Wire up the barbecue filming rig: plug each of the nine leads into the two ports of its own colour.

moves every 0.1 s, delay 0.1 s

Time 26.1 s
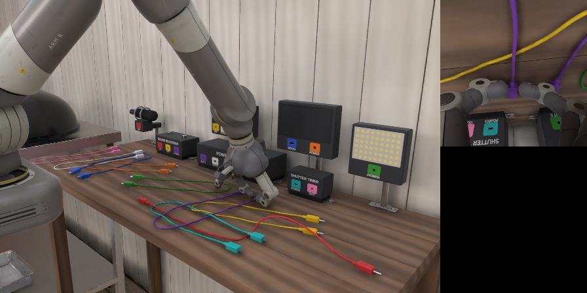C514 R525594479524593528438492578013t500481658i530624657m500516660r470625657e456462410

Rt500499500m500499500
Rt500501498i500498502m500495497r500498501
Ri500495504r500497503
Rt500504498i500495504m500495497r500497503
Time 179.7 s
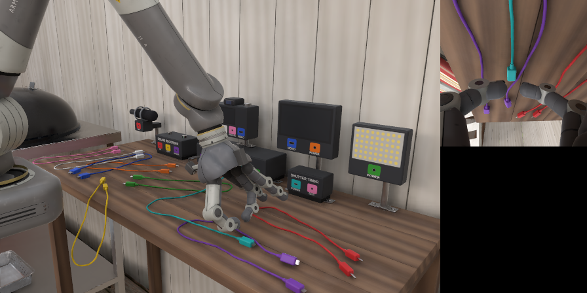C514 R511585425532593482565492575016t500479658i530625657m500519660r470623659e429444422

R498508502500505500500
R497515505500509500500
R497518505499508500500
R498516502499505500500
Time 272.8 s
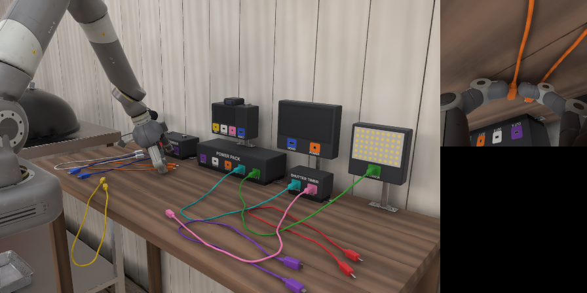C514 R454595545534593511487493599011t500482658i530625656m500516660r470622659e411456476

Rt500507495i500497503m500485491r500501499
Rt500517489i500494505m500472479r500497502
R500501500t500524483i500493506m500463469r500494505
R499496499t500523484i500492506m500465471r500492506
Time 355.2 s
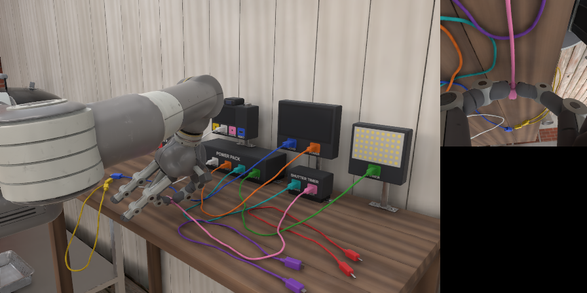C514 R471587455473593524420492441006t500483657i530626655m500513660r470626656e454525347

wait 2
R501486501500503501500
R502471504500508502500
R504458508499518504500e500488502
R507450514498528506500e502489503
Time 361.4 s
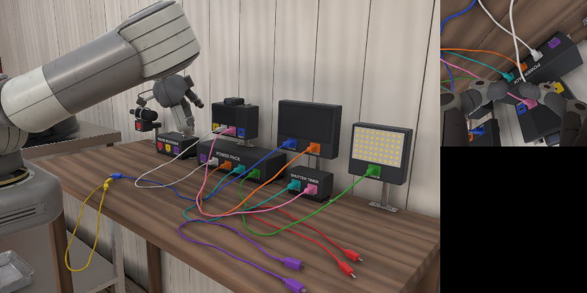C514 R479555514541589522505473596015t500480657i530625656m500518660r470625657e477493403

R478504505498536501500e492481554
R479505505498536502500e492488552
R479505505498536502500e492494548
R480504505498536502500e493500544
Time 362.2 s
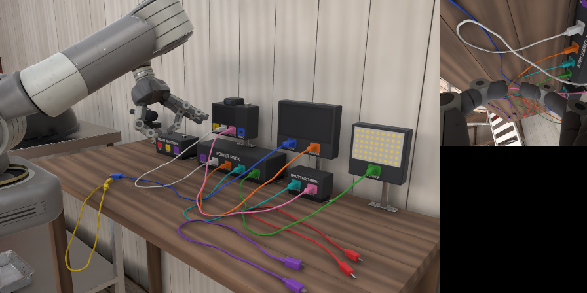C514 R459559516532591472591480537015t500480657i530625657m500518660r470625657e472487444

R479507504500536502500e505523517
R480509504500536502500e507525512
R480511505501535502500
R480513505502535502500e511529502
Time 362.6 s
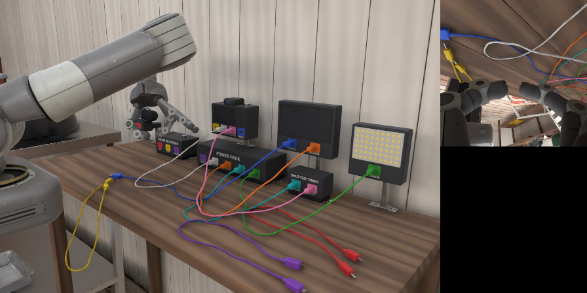C514 R449562518509591460597483482015t500480657i530625657m500518660r470625657e474496452

R479514504502536502500
R479514504502536502500
R480514505502536502500
R480514505502536502500e512559491
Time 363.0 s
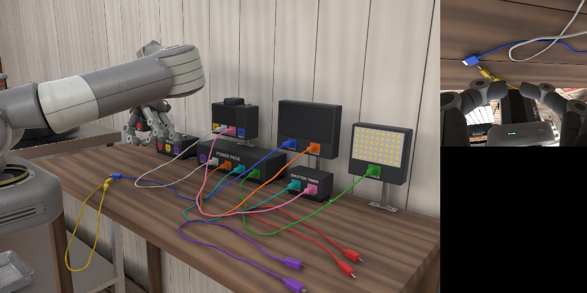C514 R439569521485592464573486434015t500480657i530625657m500518660r470625657e479512451

R479514504502536501500e509562490
R479514504502536501500e504559489
R479515504502536500500e500559488
R479516505502536500500e495560490
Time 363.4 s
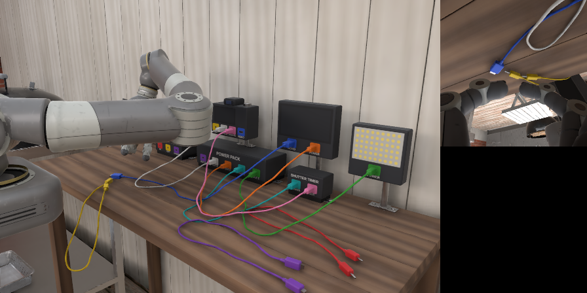C514 R430575523468593481527490404015t500480657i530625657m500518660r470625657e483538447

R484519504502527500500e493550491
R492523502501513500500e493536493
R497519500500504500500e495522496
R499508500500501500500
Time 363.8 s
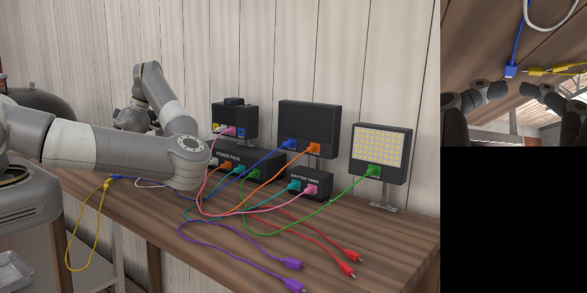C514 R423583525464593497488492401015t500480657i530625657m500518660r470625657e480560443

hold
hold
R501500500500498500500
R501500500500492500500
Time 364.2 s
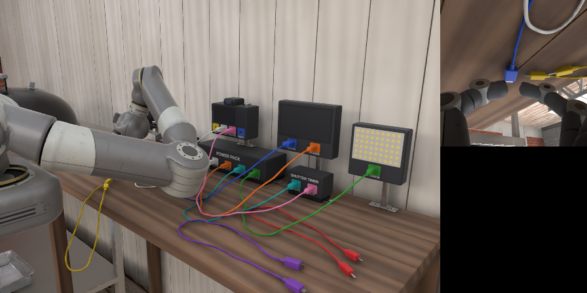C514 R423585525464593498487492401015t500480657i530625657m500518660r470625657e480562443

R500500500500485500500
R500500500500482500500
R500500500500483500500
R500500500500486500500
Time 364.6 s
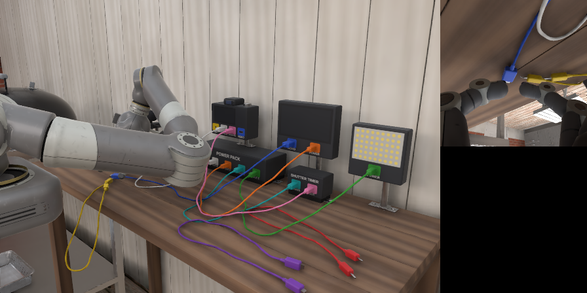C514 R423586525465593491506492400015t500480657i530625657m500518660r470625657e481556445

R500500500500490500500
R500500500
R500499500500499500500
hold
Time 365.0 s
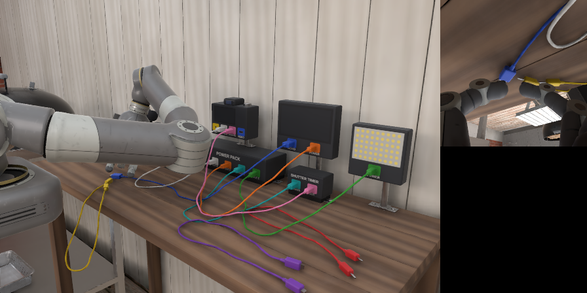C514 R423586525467593485522492403015t500480657i530625657m500518660r470625657e481550448

R500500500
hold
Re502493498
Re504480497
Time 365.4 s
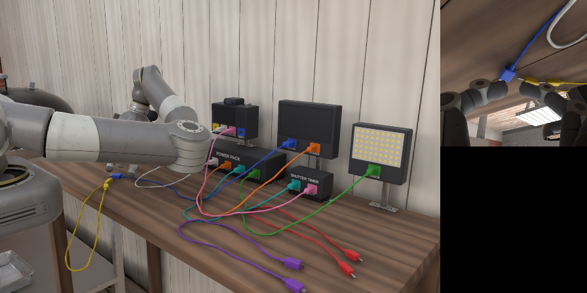C514 R423586525467593485522492403015t500480657i530625657m500518660r470625657e481550448

Re505474495
Re504473495
Re504469494
Re503468495
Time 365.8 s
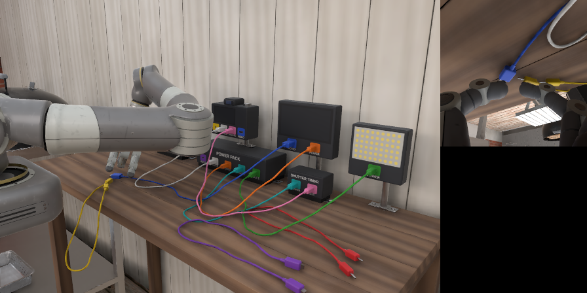C514 R423586525467593485522492403015t500480657i530625657m500518660r470625657e483540446

hold
hold
hold
hold
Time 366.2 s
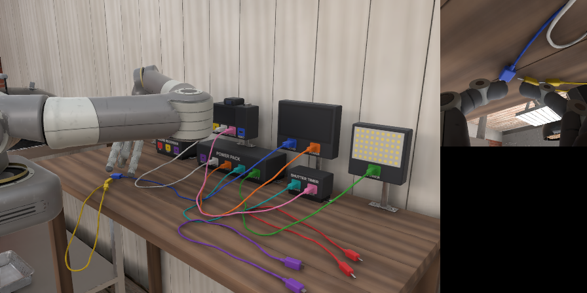C514 R423586525467593485522492403015t500480657i530625657m500518660r470625657e484532445

hold
hold
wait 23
R500500500500492500500
R500500500500485500500
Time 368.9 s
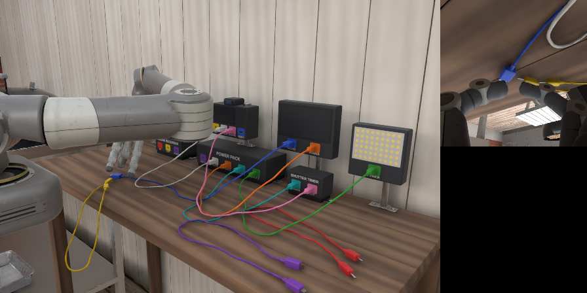C514 R423586525467593485523492403015t500480657i530625657m500518660r470625657e484532445

R500500501500484500500
R500500500500487500500
R500499500500493500500
hold
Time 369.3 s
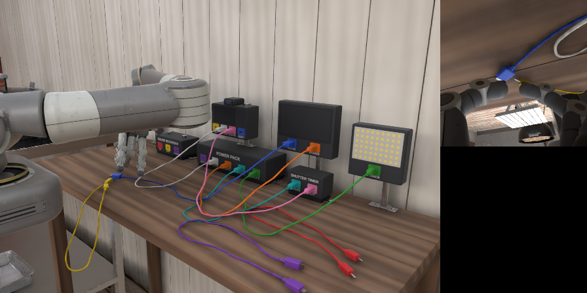C514 R423586525471593478544492410015t500480657i530625657m500518660r470625657e482526449

R501500499
R501500499500500500500
R500500500
hold
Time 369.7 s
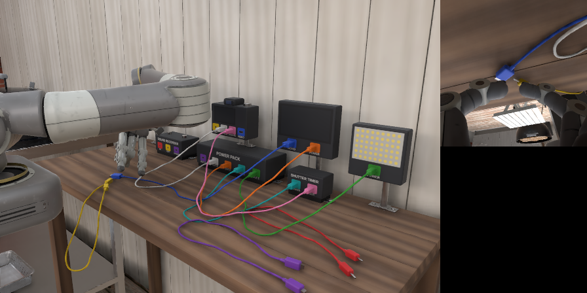C514 R423585525471593478544492411015t500480657i530625657m500518660r470625657e482525450

Re499489500
Re498475498
Re496469499
Re494467500
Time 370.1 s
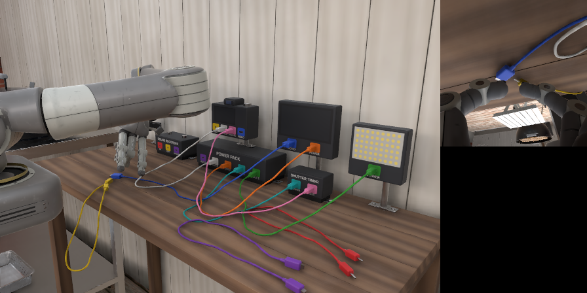C514 R423586525471593477544492411015t500480657i530625657m500518660r470625657e482520450

Re493468500
R500500500500500500500e491467501
Re489467502
Re488468502
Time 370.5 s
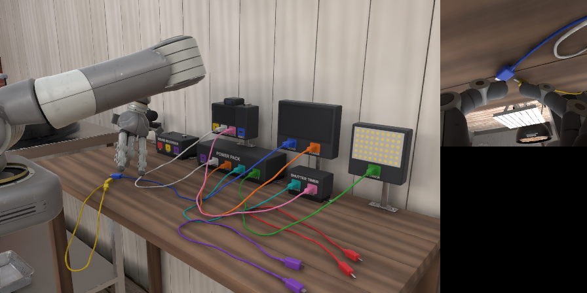C514 R423586525471593477545492411015t500480657i530625657m500518660r470625657e478505450

Re486468502
Re485469503
Re484470503
Re482471504
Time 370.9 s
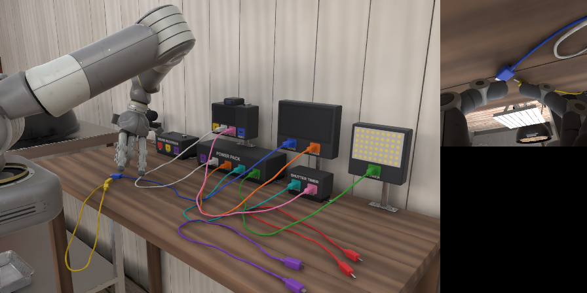C514 R423586525471593477544492411015t500480657i530625657m500518660r470625657e472491451

Re480472505
Re479473506
Re479475506
Re478477507
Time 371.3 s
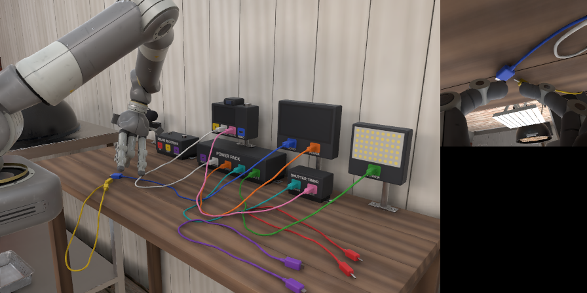C514 R423586525471593477545492411015t500480657i530625657m500518660r470625657e463479454

Re477478507
Re477480507
R500499499e477482508
Re477483508
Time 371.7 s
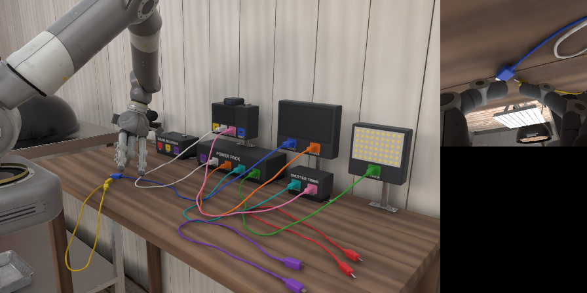C514 R423586525471593477545492411015t500480657i530625657m500518660r470625657e453469457

Re477485509
R500500500e476487509
Re477488509
Re477489509
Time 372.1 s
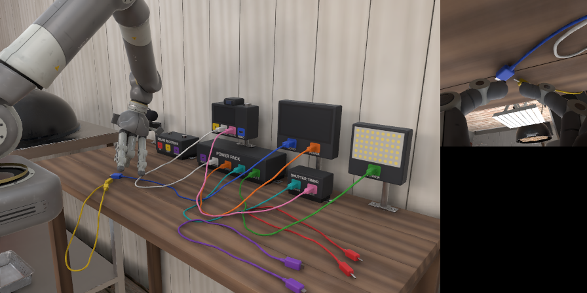C514 R423586525471593477545492411015t500480657i530625657m500518660r470625657e443462461

Re478490509
Re478492508
Re478493508
Re483495506
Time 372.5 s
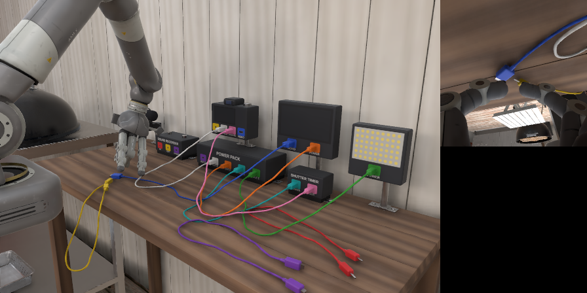C514 R423586525471593477545492411015t500480657i530625657m500518660r470625657e433458465

hold
hold
hold
hold
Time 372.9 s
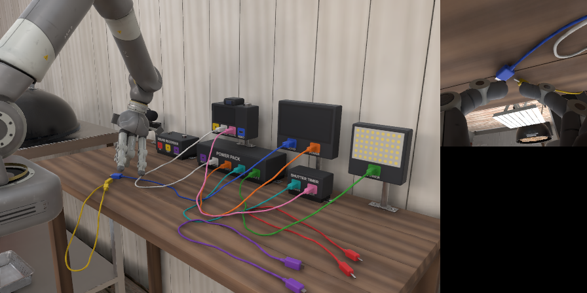C514 R423586525471593477544492411015t500480657i530625657m500518660r470625657e429457467

R500500500500510500500t500496501m500504500
R500501500500520500500t500495501m500505500
R499501500500526500500t500495500
R499501500500529500500t500497500
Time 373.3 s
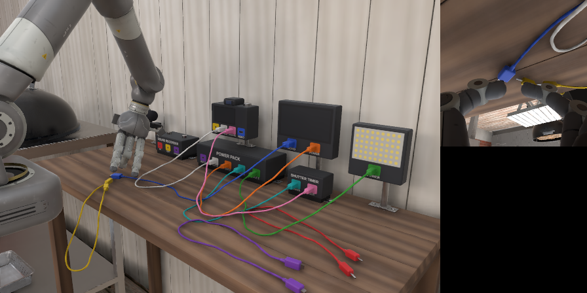C514 R423586525467593484526492404021t500477658i530625657m500522660r470625657e429456466

R499501500501526500500
R499501499501521500500
R500501500500512500500
hold
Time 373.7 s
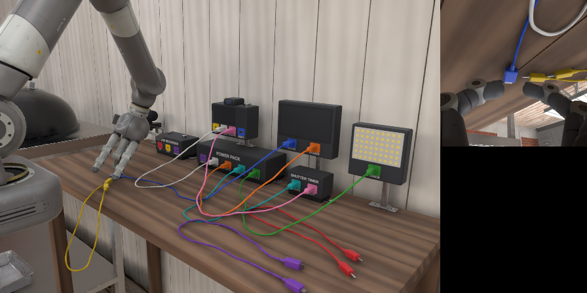C514 R423586525464593497489492401025t500475658i530625657m500523660r470625657e427452461

R500500500500500500500
hold
R499501499
R500507499
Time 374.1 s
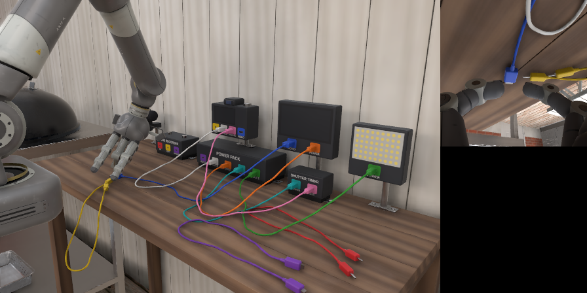C514 R422587525464593497488492401025t500475658i530625657m500523660r470625657e427452461

R500513499
R500515499
R500515499500501500500
R501511500
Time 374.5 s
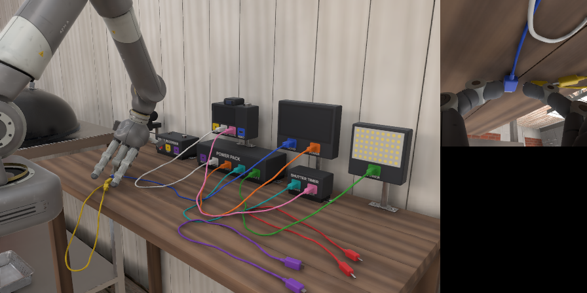C514 R422592525464593497488492401025t500475658i530625657m500523660r470625657e428454463

R500508500
hold
hold
hold
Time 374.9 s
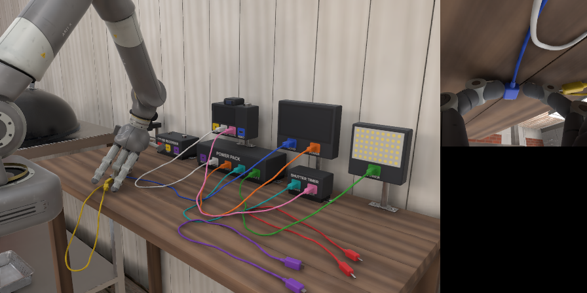C514 R422595525464593497488492401024t500475657i530625657m500523660r470625657e430456465

Rt500506501m500495500
hold
Rt500505500m500495500
Rt500499499m500499499
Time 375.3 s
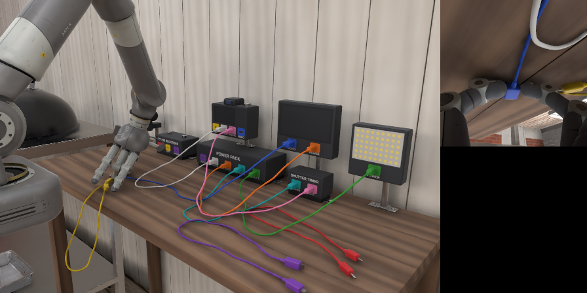C514 R422595525464593497488492401018t500479658i530625657m500520661r470625657e430456465

Rt500508494i500496503m500483490r500498502
Rt500518489i500493506m500469479r500494505
Rt500522486i500493506m500466475r500491508
Rt500519489i500492506m500471482r500492507
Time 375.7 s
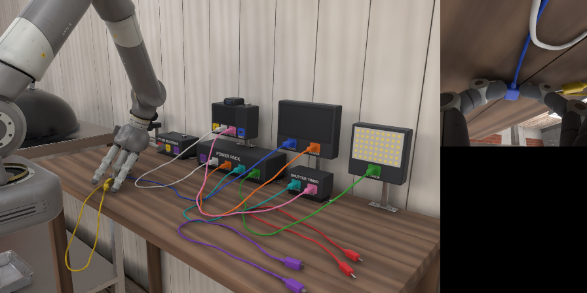C514 R422595525464593497488492401016t500479658i530620660m500518659r470621660e430456465

R500498500t500517490i500492506m500475486r500492506
R500493500t500514492i500492506m500480489r500492506
R500486500t500517490i500492505m500476485r500492505
R500478500i500492505e495490488
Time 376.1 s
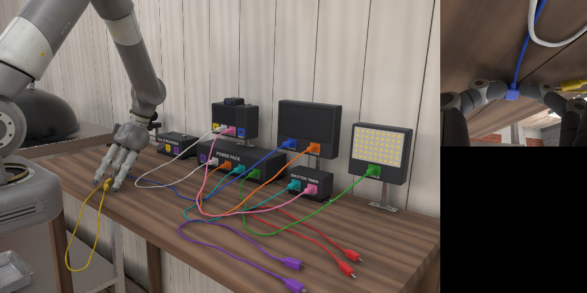C514 R422593525464593497488492401015t500479658i530612667m500518659r470609669e429455464

R500479500t500513492i500492505m500480489r500498501
Rt500512493i500492505m500481490r500503498
R500499500i500492505
Ri500492504
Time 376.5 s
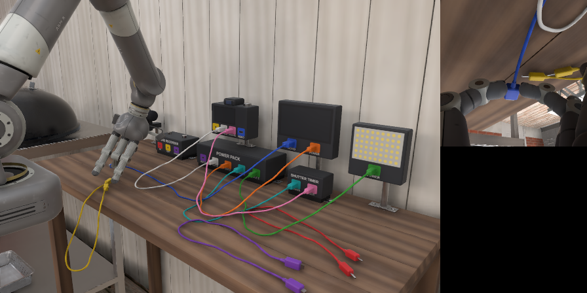C514 R422586525464593497488492401015t500479658i530602673m500518659r470602674e427452460

Ri500495502
Ri500509494r500510493
Ri500524485
Ri500524484r500510493
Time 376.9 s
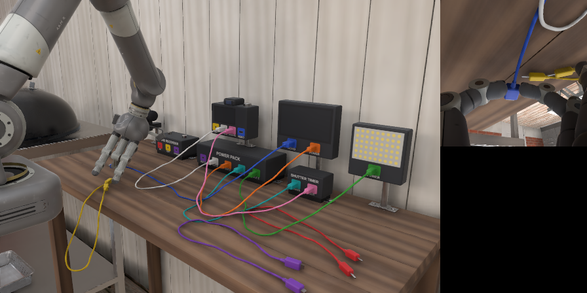C514 R422586525464593497488492401015t500479658i530598675m500518659r470604673e427452460

Ri500519486r500510493
Rr500510493
Ri500505495r500510492
Rr500511491
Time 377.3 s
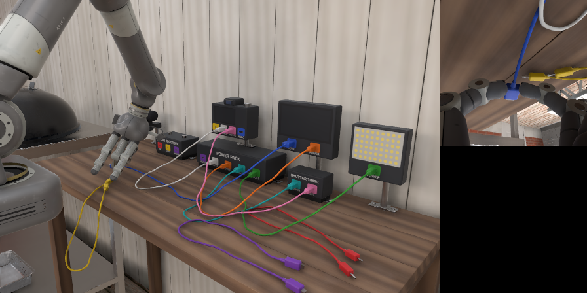C514 R422586525464593497488492401015t500479658i530625656m500518659r470615666e427452460

Rr500510491
hold
hold
R502489498500494500500
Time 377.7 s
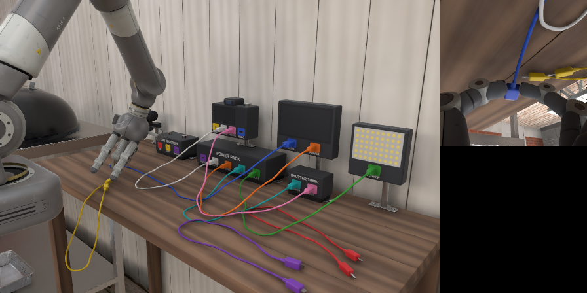C514 R422586525464593497488492401015t500479658i530626655m500518659r470621660e427452460

R505478494500487500500
R508477490500477500500
R511481486500469500500
R513483485500465500500
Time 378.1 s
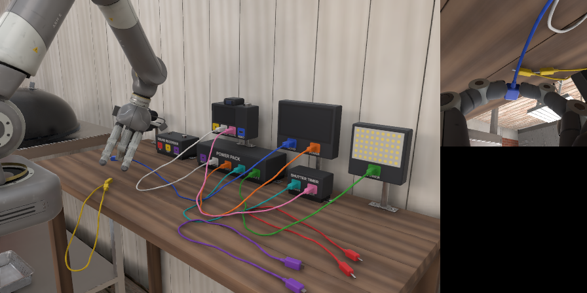C514 R425578521466593488514493401015t500479658i530626655m500518659r470621660e425450458

R513483484500464500500
R512484484499465500500
R512485485499465500500
R513484485500464500500e497496493
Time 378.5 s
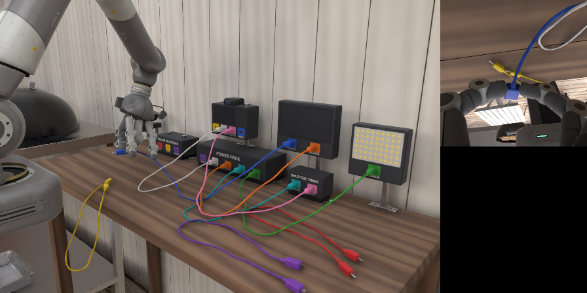C514 R430572515475593474558493419015t500479658i530626655m500518659r470621660e424449456

R512483484500464500500
R512484484499465500500
R512485485499465500500
R514487487499465500500
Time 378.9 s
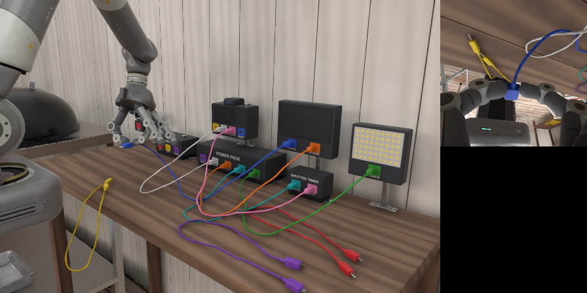C514 R437564507494594465594493467015t500479658i530626655m500518660r470621660e421446452

R517488489499465500500
R520491492500465500500
R524494496500465500500
R527496498499465500500
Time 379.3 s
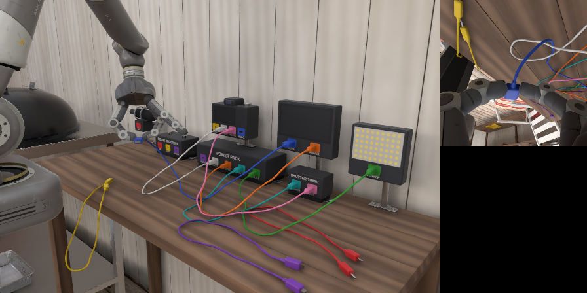C514 R446559503513594467597494521015t500479658i530626655m500518660r470621660e415442446

R528498500500466500500
R528498500500465500500
R527497499500465500500
R527498499500466500500
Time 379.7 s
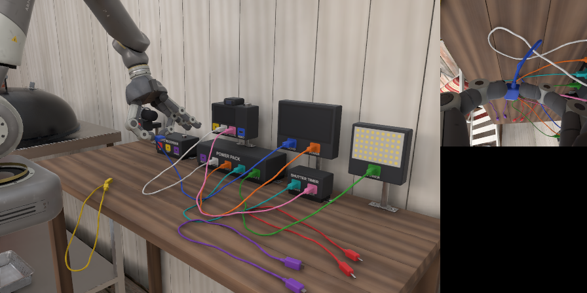C514 R458558503528593478572495569015t500479658i530626655m500518660r470621660e411440441

R527498499500466500500
R528497500500465500500
R528497499500465500500
R527497499501467500500
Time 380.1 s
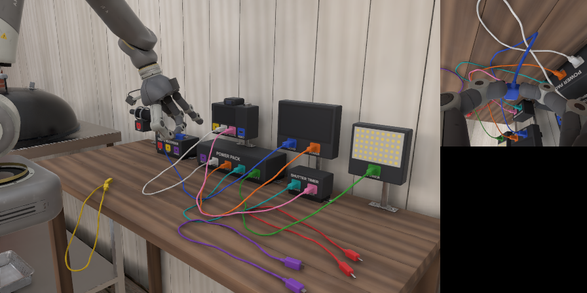C514 R471557503535594495526495596015t500479658i530626655m500518660r470621660e408438435

R525498499501468499500
R524498499500470499500
R522498500500472500500
R522499500500473500500
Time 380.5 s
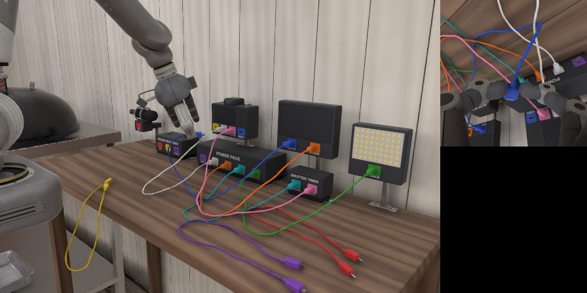C514 R482556503533594512479495598015t500479658i530626655m500518660r470621660e407437431

R523499500500473500500e517503491
R523499500500473500500e523505489
R528501503500472500500
R533505510500470500500
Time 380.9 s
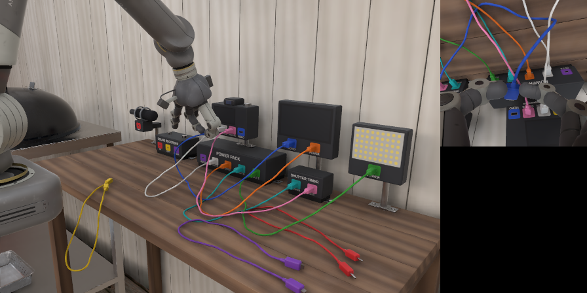C514 R492556503525594524441495580015t500479658i530626655m500518660r470621660e414438427

R532507514500477500500
R525507516500490499500
R512504513
R503501506
